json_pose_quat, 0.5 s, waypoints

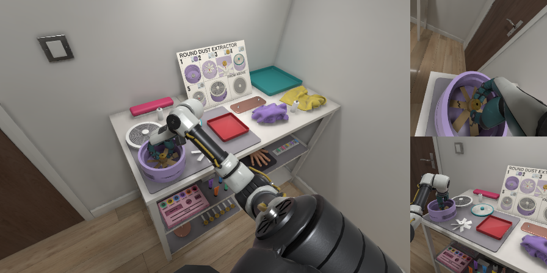R 499 -318 865, 0 -1 -100, 75 67 -1, 24, tips 15 28 124, 24 66 125, 6 67 125, -10 41 58, -22 40 53. Base. Head -47 42. Camera 75 -66 1425, 47 -54 -69, -73 -68 4
{"arm": {"position": [0.499, -0.318, 0.865], "rotation": [0.000, -0.409, -0.913, 0.005], "gripper": 0.024, "thumb": [0.015, 0.028, 0.124], "index": [0.024, 0.066, 0.125], "middle": [0.006, 0.067, 0.125], "ring": [-0.010, 0.041, 0.058], "little": [-0.022, 0.040, 0.053]}, "base": [0.000, 0.000, 0.000], "head": [-0.817, 0.728]}

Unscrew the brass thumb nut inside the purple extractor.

{"arm": {"position": [0.499, -0.316, 0.865], "rotation": [0.000, -0.817, -0.577, 0.003], "gripper": 0.027, "thumb": [0.015, 0.025, 0.124], "middle": [0.006, 0.068, 0.125], "ring": [-0.010, 0.041, 0.062], "little": [-0.021, 0.038, 0.057]}, "head": [-0.814, 0.728]}
